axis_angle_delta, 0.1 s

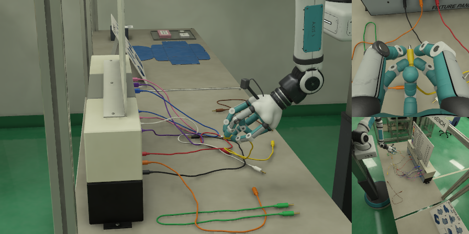R 439 221 158, 75 -8 -66, -59 -53 -61, 23, tips 0 -25 147, 24 -8 146, 10 8 143, 13 -17 93, -9 -4 141. Base. Camera 772 1539 716, -12 -93 -35, -99 13 0

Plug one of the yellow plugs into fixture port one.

position: 0.0 -0.1 0.0; rotation: 0.99 -0.05 0.12 0.1; gripper: 0.8; thumb: 0.0 0.0 0.1; index: 0.0 0.0 0.0; middle: -1.0 -0.8 -0.8; ring: 0.0 0.0 0.0; little: 1.0 0.6 -0.8
base: 0.2 1.4 0.0
